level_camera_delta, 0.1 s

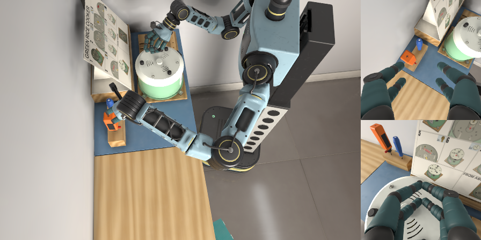R -122 961 813, -62 67 -41, -55 0 83, 0, tips 19 -4 131, 19 9 131, -19 9 130, -19 -4 130. L -196 870 456, -30 87 40, 79 0 61, 63, tips 19 39 131, 19 -40 131, -19 -39 131, -19 40 131. Base. Camera 1971, 2 90 43, 100 -2 0

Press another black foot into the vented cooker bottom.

R461505470500510501501t500503499i500496498m500496498r500503499 L500500500500500500499i500500500m500500500r500500500 B500500500
